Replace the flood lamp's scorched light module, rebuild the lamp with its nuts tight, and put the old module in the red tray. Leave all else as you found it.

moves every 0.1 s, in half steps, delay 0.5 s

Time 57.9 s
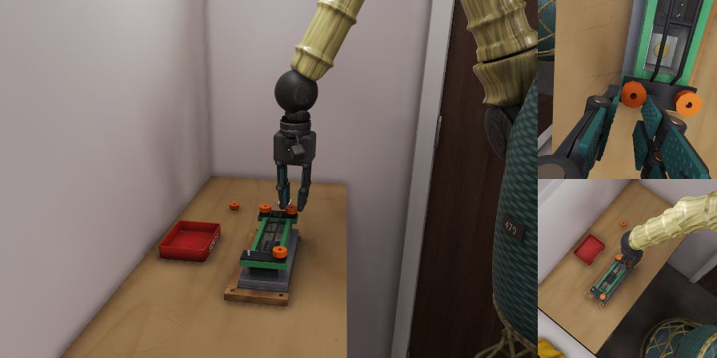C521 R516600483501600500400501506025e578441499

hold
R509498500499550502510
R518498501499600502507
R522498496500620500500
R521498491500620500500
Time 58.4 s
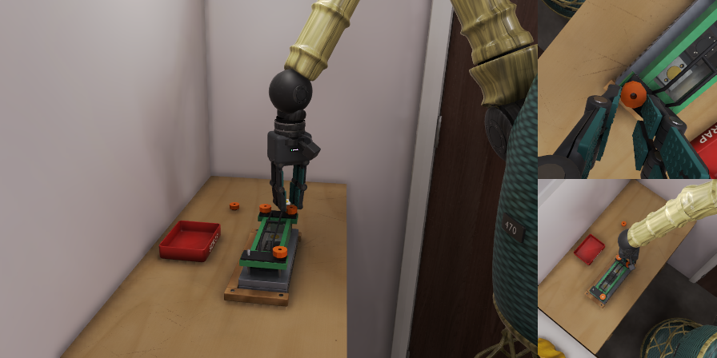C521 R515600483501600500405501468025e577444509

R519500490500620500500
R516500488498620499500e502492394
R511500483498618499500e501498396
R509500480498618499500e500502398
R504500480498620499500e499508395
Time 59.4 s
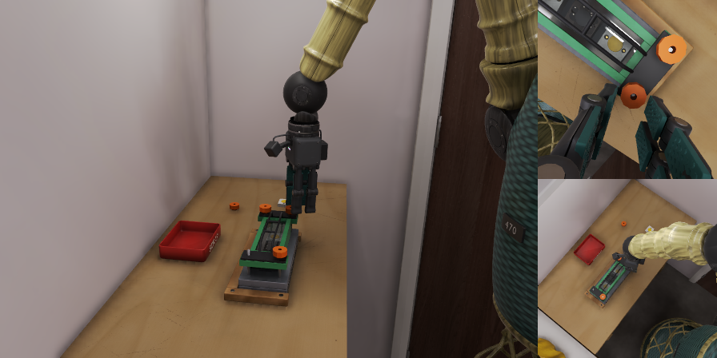C521 R521600478500600499502501600033e579438462

R500498521500384500500
R496498520500378500500
R491498518500380500497
R487498516500382500500e497504598
R484498512499382502500
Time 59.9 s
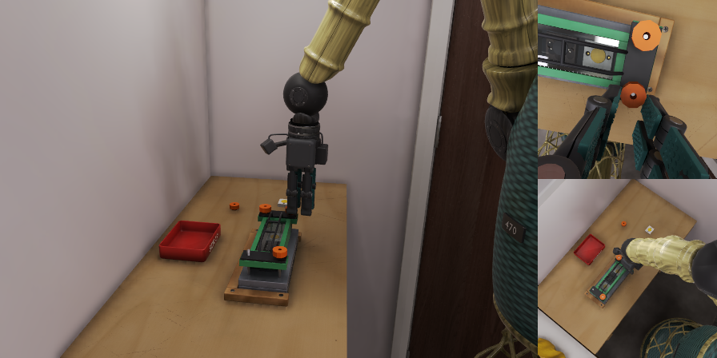C521 R521600477500600500517500599025e579439455

R482498508501382503500
R480498503501382503500
R480498499500388500500
R486498497500422500500
R495498497499468502508
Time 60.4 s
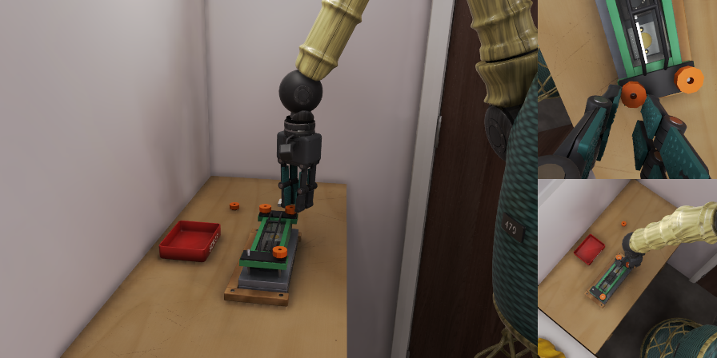C521 R519600482501600500419501558025e579438483

R507500499499534502500
R516500500499592502500
R521498495500618500500e509474394
R520498493498622499500e508478391
R519500490498618499500e506486396
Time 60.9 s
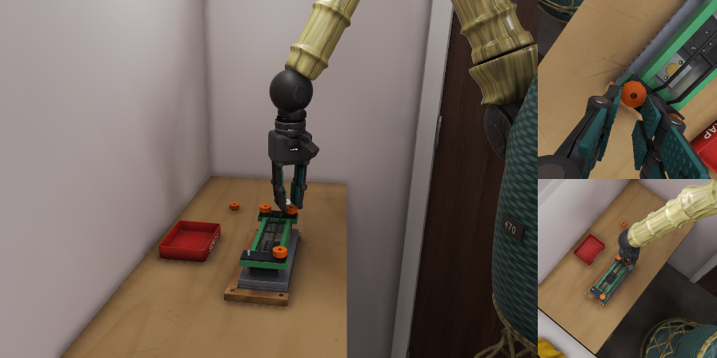C521 R515600483501600500404501472024e578443508

R516500488500618500500e504492400
R511500483500618500500e502496399
R509500480498620499500
R504500480498618499500
R501500480498612499500
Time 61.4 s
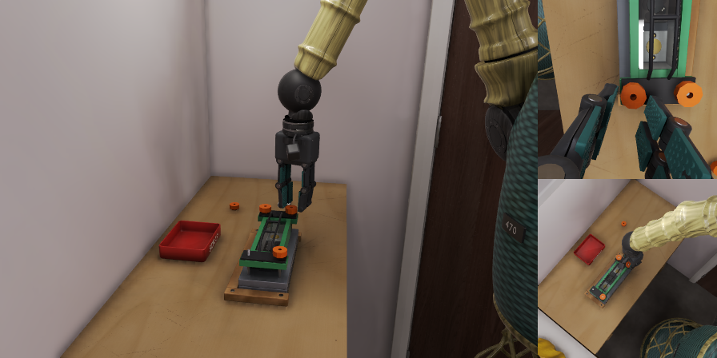C521 R519600482500600499417500556032e579438489

R499500486500578500500
R498500495500532500491
R501500507500466500500
R502500517500408500500
R500500521500382500497
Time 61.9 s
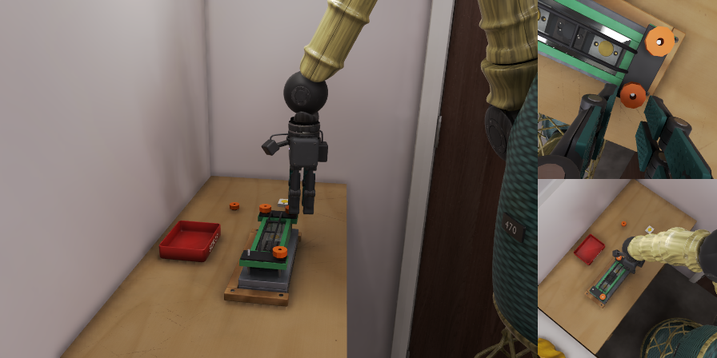C521 R521600477500600499523501597032e579439457

R496498520500380500500e500494602
R491498518500380500500
R487498516502382501500
R484498512502380501500
R482498508502382501500
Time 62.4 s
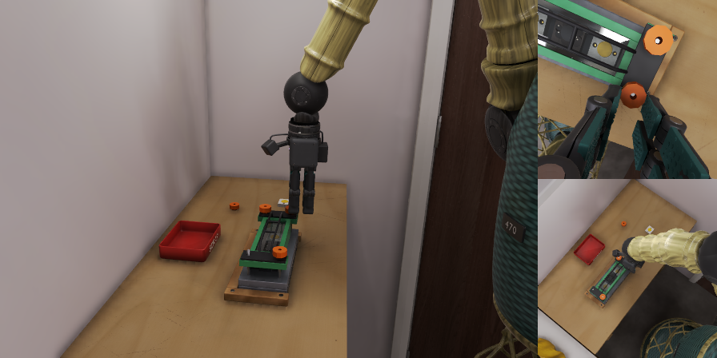C521 R521600478500600500495500600025e579438461

R480498503499382502500
R481498501499390502500
R487498500499422502500
R495500497499468502507
R505500498499534502500
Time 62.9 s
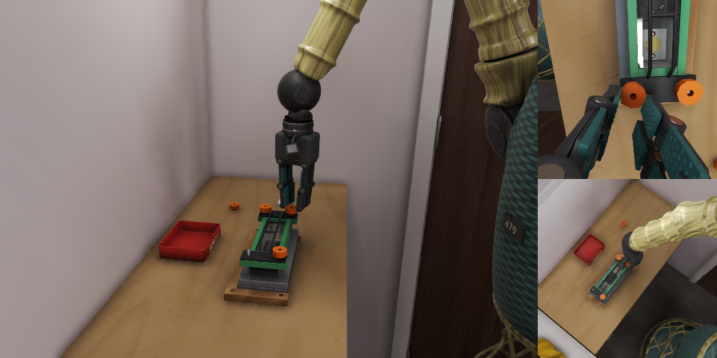C521 R518600482500600500408500538025e579438488

R516500500500590500500
R521498495500616500500e509474394
R521498491500620500500e508478391
R519500490498620499500e506486396
R516500488498620499500e504492400
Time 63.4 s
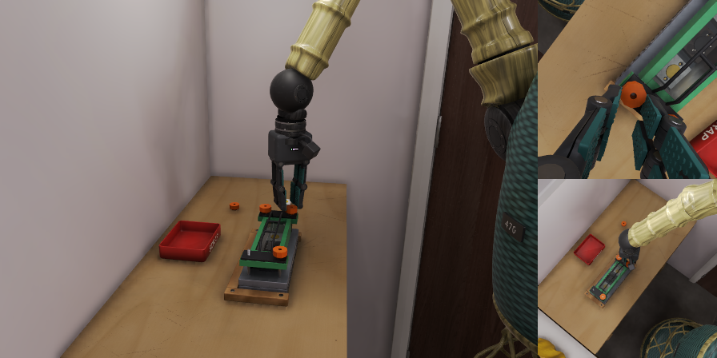C521 R515600483500600499402500483032e578442506

R510500485500618500500
R509500480500618500500
R505500478498618499500
R501500480498612499500
R498500487500578500500
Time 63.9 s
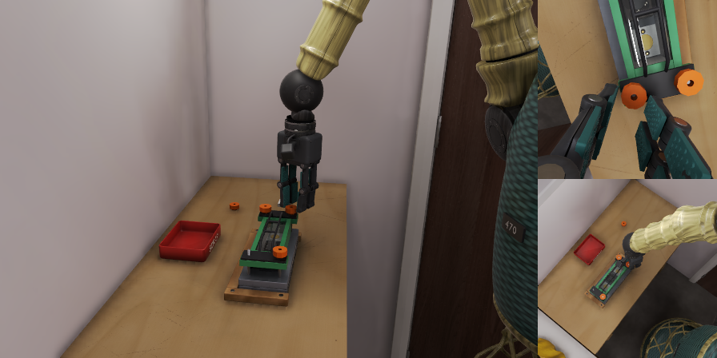C521 R520600481500600499432501573032e579438484

R498500495500532500491
R502500505500464500500
R502500517500408500500
R499498520500384500500
R496498520500380500500e501494605
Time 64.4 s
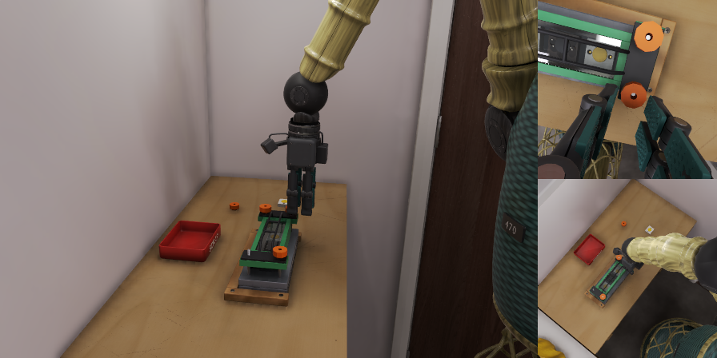C521 R521600476500600500530500595032e579439457

R491498518500378500497e498500601
R487498516500378500497
R483498511501380503500
R482498508501380503500
R480498503499380502500
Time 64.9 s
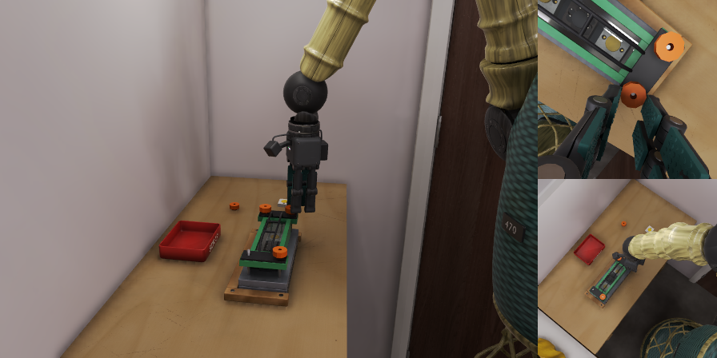C521 R521600480500600500463500593025e580437472

R479498500500388500500
R486498497499422502500
R493500496499460502500
R497500496499486502500
hold
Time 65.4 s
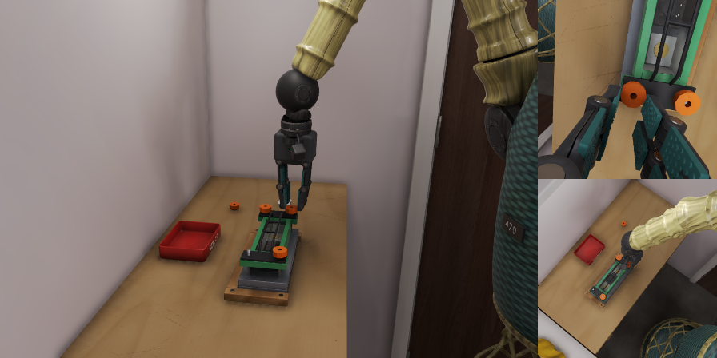C521 R517600483500600500402500518025e579439494

R501500498
hold
R503500499500508500507
R509500500500550500500
R516500500500594500500e508474413
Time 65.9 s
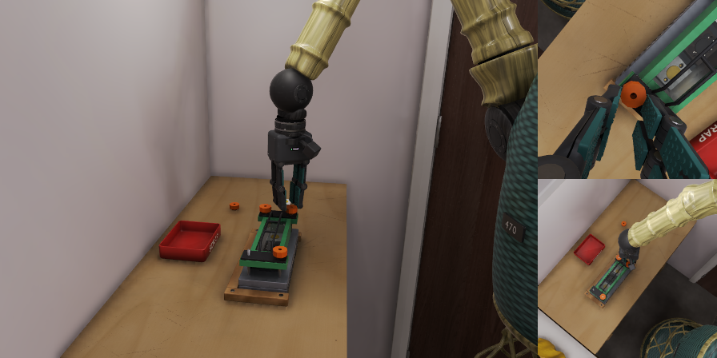C521 R515600483500600500405500468025e578443510

R521498495500614500500e510474396
R520498493498618499500e507480397
R518500492498620499500e505486398
R516500488500618500500e504492400
R512500482500618500500e502496399
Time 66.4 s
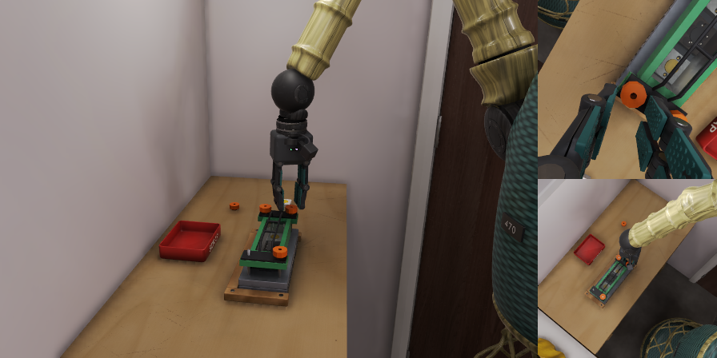C521 R516600483500600500400500493032e578442506

R510500478498618499500e500502398
R504500480498618499500e499508395
R499500481498610499500e499512400
R499500486500576500500e498512431
R499500493500532500491
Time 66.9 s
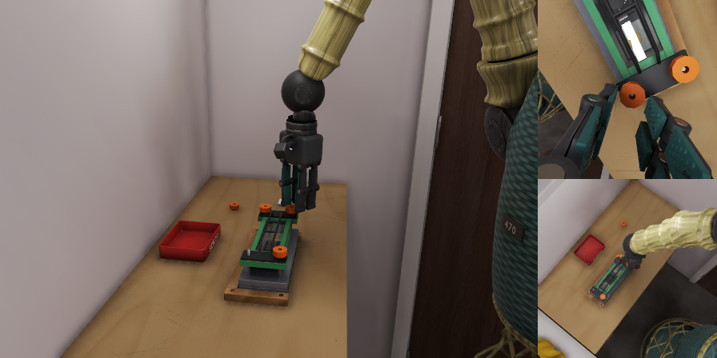C521 R520600480500600500449500586032e580437478

R501500507500466500500
R501500519500410500500
R498500521500384500496
R495498522500378500500
R490498519500376500500
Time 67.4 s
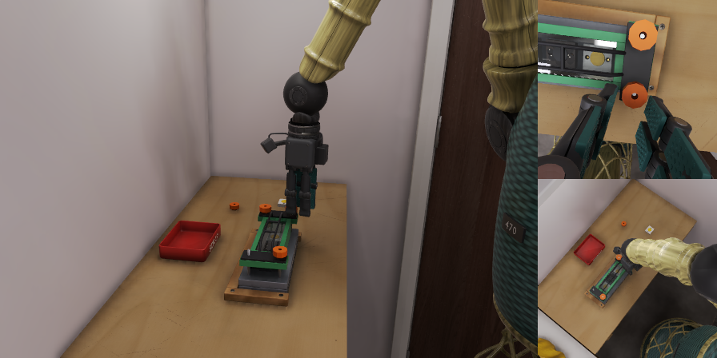C521 R521600476500600500537500593028e579439452

R487498516502378501500e497504598
R483498511501380503500e496508596
R480498507499382502500e496514600
R480498503499380502500
R479498500499386502500
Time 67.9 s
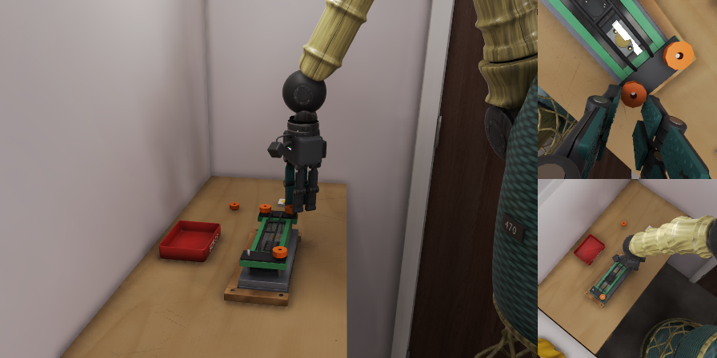C521 R521600480500600500453501588025e580437473

R488498498499420502500
R495498497499468502510
R507500499499536502507
R516500500499590502500
R521498495500614500500
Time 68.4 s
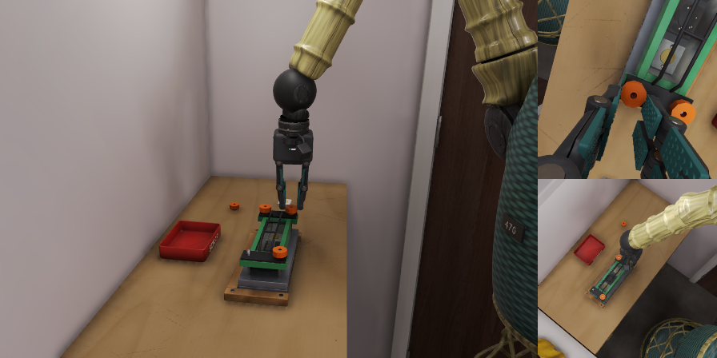C521 R515600483501600500401501486025e578442504

R520498493498620499500
R519500490498620499500
R516500488500618500500
R511500483500618500500e502496390
R509500480498618499500
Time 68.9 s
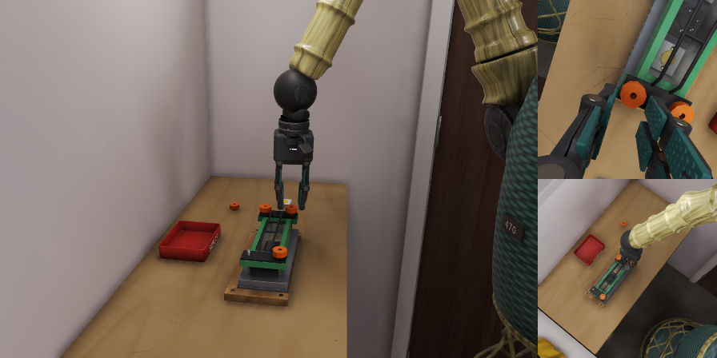C521 R517600482500600500403500525033e579439495

R504500480498620499500
R501500480498612499500
R499500486500578500500
R499500493500532500490
R501500507500466500500
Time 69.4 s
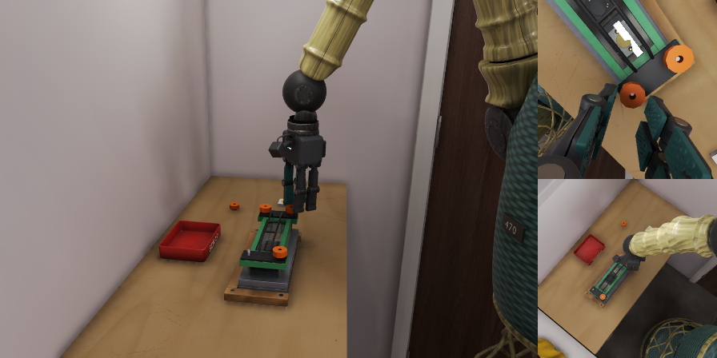C521 R521600479500600500469500595033e580437473

R502500517500410500500
R498500521500384500500
R493498521500378500500e499494604
R490498519500380500496
R487498516502380501500
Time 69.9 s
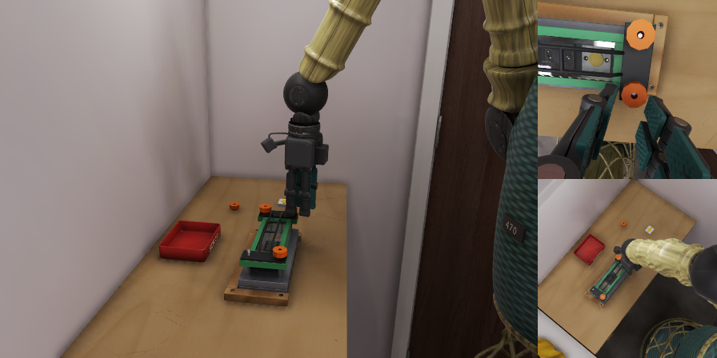C521 R521600476500600500534500594027e579439453

R483498511501380503500
R482500508499380502500
R480498503499380502500
R479498500499386502500
R486498497499420502500
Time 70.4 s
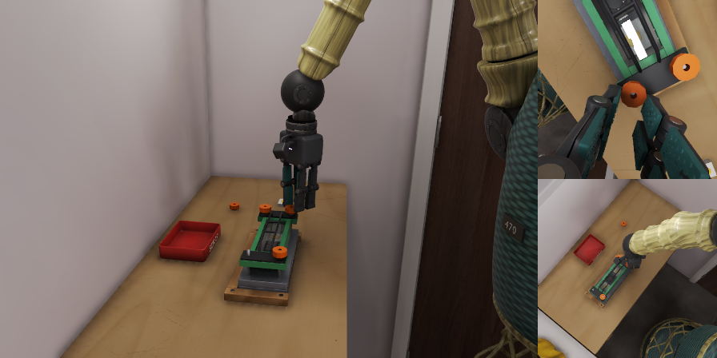C521 R520600481501600500434501576025e579437478

R495498497499468502510
R507500499499534502507
R516500500499590502500
R520498497500616500500e510474396
R520498493498620499500e508480393
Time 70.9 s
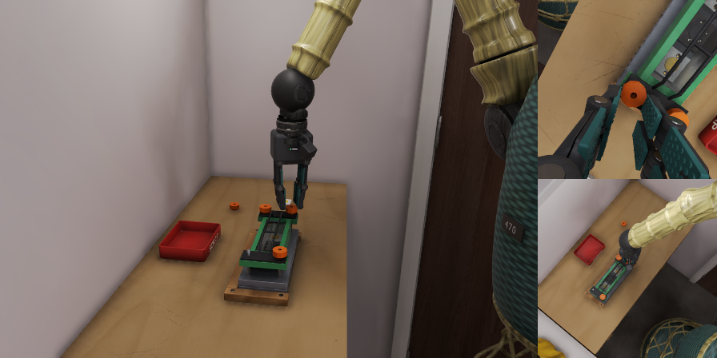C521 R515600483500600500403500475025e578443508

R517500489498620499500e506486396
R517500486498620499500
R513500484500618500500
R509500480500616500500
R504500480499618497500
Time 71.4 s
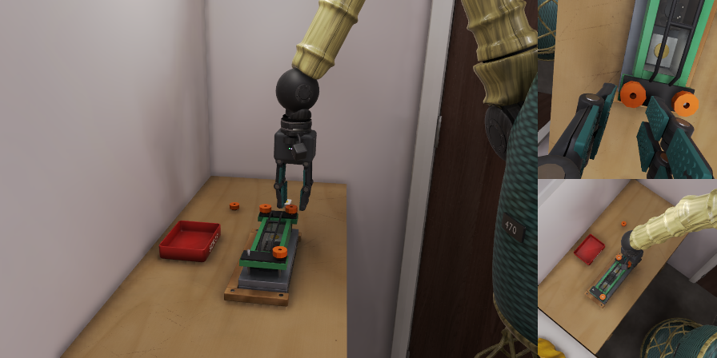C521 R518600482500600500407500536035e579439495

R500500479498612499500
R499500486500578500500
R500500496500530500490
R501500507500466500500
R502500517500410500500
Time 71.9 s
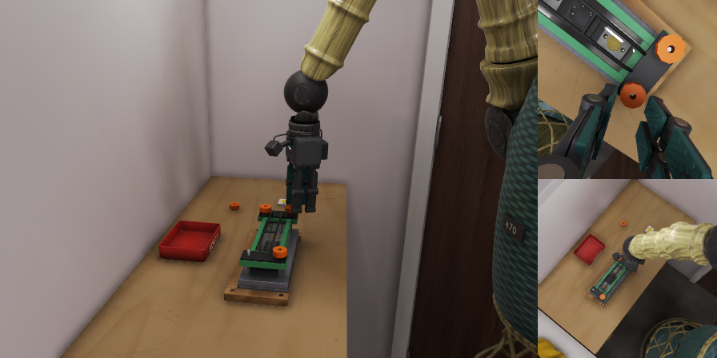C521 R521600478499600500491500600032e580437468

R498500521500384500500e499488604
R496500520500378500500e499494604
R491500518500380500500
R487500516500380500500
R484500512502380501500
